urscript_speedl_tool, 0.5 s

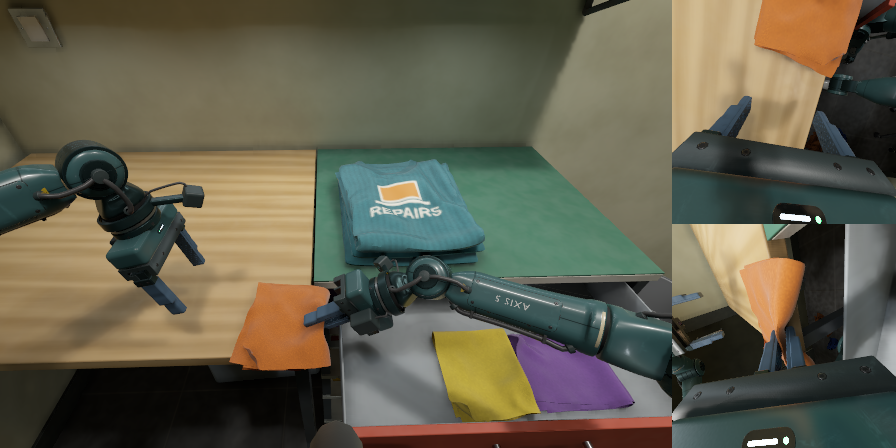R -37 485 321, -85 53 -1, 53 85 1, 8. L -235 401 340, 25 97 0, 2 0 -100, 87. Base. Head 0 40. Camera 1296, 0 64 77, 100 0 0

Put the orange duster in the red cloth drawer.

speedl(in_tool([0.000, 0.020, -0.030, 0.00, 0.00, 0.00]), a=5) # right
rq_move(236) # right
speedl(in_tool([0.000, 0.000, 0.000, 0.00, 0.00, 0.00]), a=5) # left
rq_move(54) # left
set_base([0.000, 0.000, 0.000])
set_head([0.00, 0.00])
